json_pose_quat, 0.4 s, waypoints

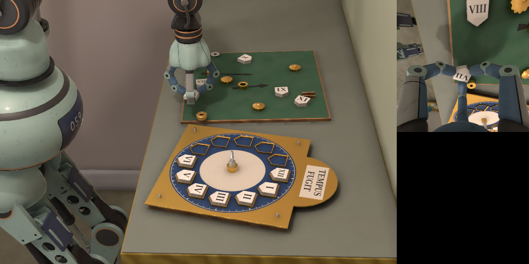R 353 32 37, -1 0 -100, 93 -38 -1, 27, tips 0 -22 132, 19 11 132, -19 10 132. Base. Camera 597 -1147 781, -16 80 -57, 99 16 -5
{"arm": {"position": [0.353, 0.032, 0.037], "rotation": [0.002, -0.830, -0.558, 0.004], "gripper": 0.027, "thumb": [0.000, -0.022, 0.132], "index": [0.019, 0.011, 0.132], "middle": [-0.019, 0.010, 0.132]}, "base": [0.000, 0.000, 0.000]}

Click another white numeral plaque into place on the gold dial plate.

{"arm": {"position": [0.361, 0.003, 0.044], "rotation": [0.002, -0.713, -0.701, 0.004], "gripper": 0.013, "thumb": [0.000, -0.018, 0.130], "index": [0.010, 0.006, 0.127], "middle": [-0.009, 0.007, 0.127]}}
